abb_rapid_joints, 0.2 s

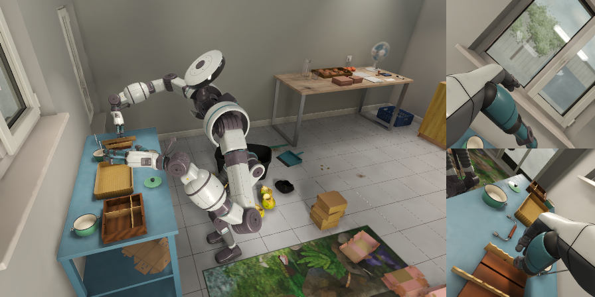R joints 107 83 -91 87 -51 72 82, 612 -570 117, 14 2 -99, 2 100 2, 12, tips 22 42 153, 30 75 155, 6 74 154. L joints 32 44 26 138 66 -47 78, 599 297 475, 47 -88 -10, -87 -44 -24, 119, tips 21 14 152, 30 -130 154, 6 -130 154. Torso joints 426. Base. Camera 577 1345 1078, -33 -79 -52, -92 38 1
T_ROB_R: MoveAbsJ [106.9,82.9,-90.6,86.6,-51.1,71.5,81.6], vmax, fine, tool0;
T_ROB_R: g_MoveTo 12.0;
T_ROB_R: Set_thumb [21.9,42.2,152.9];
T_ROB_R: Set_index [29.7,75.0,154.8];
T_ROB_R: Set_middle [6.0,74.2,154.1];
T_ROB_L: MoveAbsJ [31.6,44.1,25.7,137.8,66.5,-46.6,77.9], vmax, fine, tool0;
T_ROB_L: g_MoveTo 119.0;
T_ROB_L: Set_thumb [21.4,13.5,151.9];
T_ROB_L: Set_index [29.9,-129.6,153.6];
T_ROB_L: Set_middle [5.8,-130.1,154.5];
Set_torso [426.1];
Set_base [0.0,0.0,0.0];

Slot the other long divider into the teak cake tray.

T_ROB_R: MoveAbsJ [105.8,78.9,-90.4,76.2,-51.4,78.8,79.7], vmax, fine, tool0;
T_ROB_R: g_MoveTo 12.5;
T_ROB_R: Set_thumb [22.0,42.0,152.9];
T_ROB_R: Set_index [29.7,74.9,154.8];
T_ROB_L: MoveAbsJ [31.5,44.1,25.7,137.8,66.6,-46.5,77.8], vmax, fine, tool0;
Set_base [0.0,0.1,0.0];
